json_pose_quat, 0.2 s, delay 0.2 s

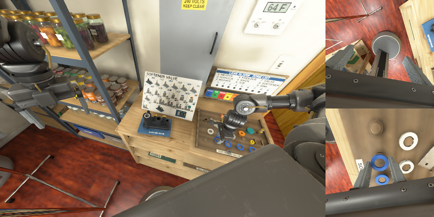R 299 -460 897, 0 0 -100, 88 -48 0, 38. L 435 196 1245, -10 11 -99, 25 -96 -13, 110. Head -20 48. Camera 124 -28 1524, 63 -23 -74, -34 -94 0
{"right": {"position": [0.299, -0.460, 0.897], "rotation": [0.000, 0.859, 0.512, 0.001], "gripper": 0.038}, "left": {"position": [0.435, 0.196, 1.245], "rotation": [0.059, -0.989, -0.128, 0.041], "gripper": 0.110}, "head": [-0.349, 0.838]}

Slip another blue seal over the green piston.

{"right": {"position": [0.351, -0.407, 0.951], "rotation": [0.000, 0.859, 0.512, 0.000], "gripper": 0.033}}
